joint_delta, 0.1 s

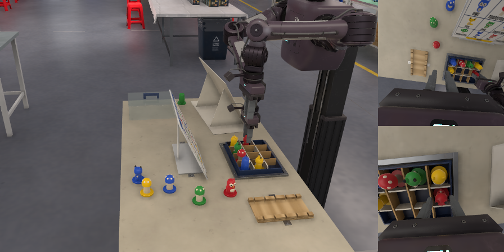R joints 76 -12 -115 80 -66 -9 4, 330 116 63, 0 -1 -100, -2 -100 1, 43. L joints 136 67 -136 106 -83 15 -54, 437 383 312, 0 -1 -100, 5 -100 1, 20. Torso joints 842. Base. Camera 847 1461 840, -16 -87 -46, -99 17 3

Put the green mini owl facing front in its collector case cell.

R530517537542462509540513 B500500500
